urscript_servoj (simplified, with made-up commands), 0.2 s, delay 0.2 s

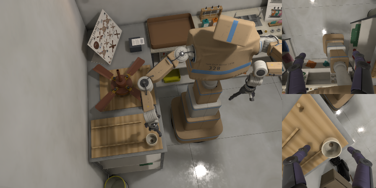R joints 63 62 -74 73 -78 -10 51, 366 -511 144, 1 0 -100, 68 73 0, 104, tips 0 -60 146, 0 60 146. L joints 113 9 -88 118 -84 22 -70, 283 91 363, 0 0 -100, 0 -100 0, 126, tips 0 75 146, 0 -74 147. Torso joints 666. Base. Camera 882 -551 1754, -46 -1 -89, 11 99 -7
right: servoj([1.1018, 1.0891, -1.2855, 1.2771, -1.3689, -0.1673, 0.8877])
right: rq_move(46)
right: set_thumb([0.000, -0.060, 0.146])
right: set_index([0.000, 0.060, 0.146])
left: servoj([1.9749, 0.1649, -1.5430, 2.0651, -1.4581, 0.3888, -1.2132])
left: rq_move(0)
left: set_thumb([0.000, 0.075, 0.146])
left: set_index([0.000, -0.074, 0.147])
set_torso([0.666])
set_base([0.000, 0.000, 0.0000])

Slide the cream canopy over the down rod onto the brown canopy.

right: servoj([1.2188, 0.8983, -1.4922, 0.8497, -1.2738, -0.0343, 0.7179])
right: rq_move(45)
left: servoj([1.9746, 0.1630, -1.5414, 2.0680, -1.4576, 0.3898, -1.2080])
set_base([0.000, 0.000, 0.0002])
